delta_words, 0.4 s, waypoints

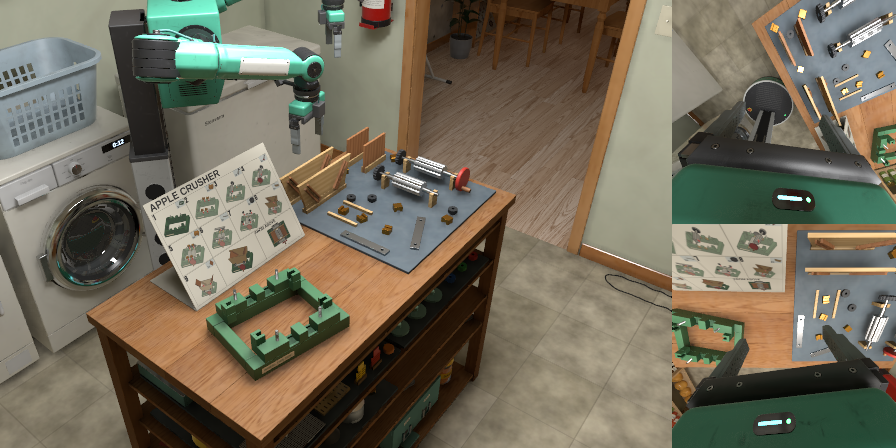R -76 804 1529, -1 100 1, 46 0 89, 110. L -10 710 1969, 0 100 0, 22 0 -98, 110. Base. Camera 1138, 0 58 82, 100 0 0

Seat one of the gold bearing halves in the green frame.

R down 42 away 1 tipaway 0 L left 1 tipaway 0 B500500500
